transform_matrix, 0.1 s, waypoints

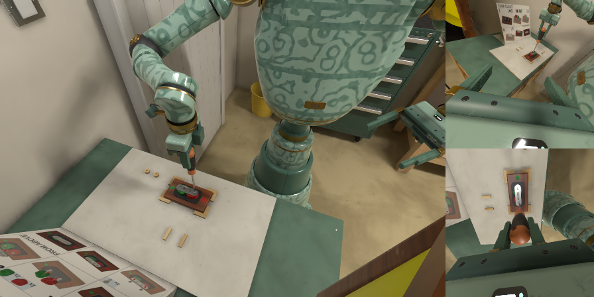R 356 -336 231, -1 0 -100, -100 7 1, 33. L 302 143 306, 34 -86 -39, -92 -38 5, 110. Base. Camera 725 -185 709, -65 -11 -75, -15 99 -1
right matrix: -0.069 -0.998 -0.007 0.356 -0.998 0.069 -0.003 -0.336 0.003 0.007 -1.000 0.231; gripper: 0.033
left matrix: 0.191 -0.922 0.337 0.302 -0.345 -0.385 -0.856 0.143 0.919 0.047 -0.391 0.306; gripper: 0.110
base: 0.000 0.000 0.000

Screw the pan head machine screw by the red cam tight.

right matrix: 0.774 -0.634 -0.004 0.356 -0.634 -0.774 -0.006 -0.338 0.000 0.007 -1.000 0.231; gripper: 0.024
left matrix: 0.190 -0.922 0.337 0.302 -0.345 -0.385 -0.856 0.144 0.919 0.047 -0.391 0.306
base: 0.000 0.000 0.001
